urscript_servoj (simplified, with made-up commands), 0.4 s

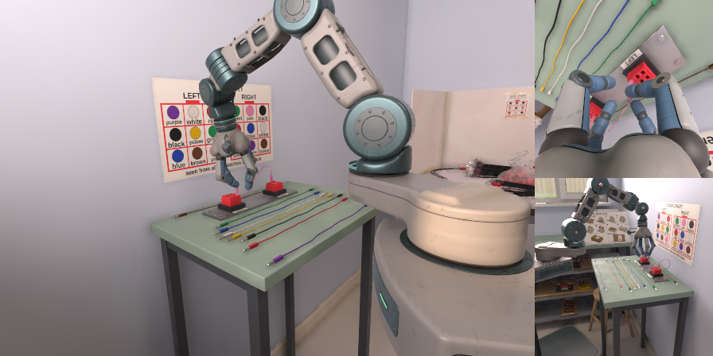R joints 55 -37 26 98 24 56 -8, 499 -334 931, -11 -21 -97, 87 -49 1, 44, tips 0 -32 157, 16 0 148, 0 31 157, -32 0 157. Torso joints 579. Base. Camera 239 434 1120, 22 -95 -22, -98 -22 -4
servoj([0.9554, -0.6545, 0.4527, 1.7104, 0.4175, 0.9808, -0.1357])
rq_move(185)
set_thumb([0.000, -0.032, 0.157])
set_index([0.016, 0.000, 0.148])
set_middle([0.000, 0.031, 0.157])
set_ring([-0.032, 0.000, 0.157])
set_torso([0.579])
set_base([0.000, 0.000, 0.0000])

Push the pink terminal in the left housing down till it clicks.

servoj([0.9510, -0.6461, 0.4896, 1.7022, 0.4308, 0.9617, -0.1418])
rq_move(184)
set_thumb([0.000, -0.032, 0.158])
set_index([0.058, 0.000, 0.163])
set_torso([0.577])
set_base([0.000, 0.000, -0.0008])
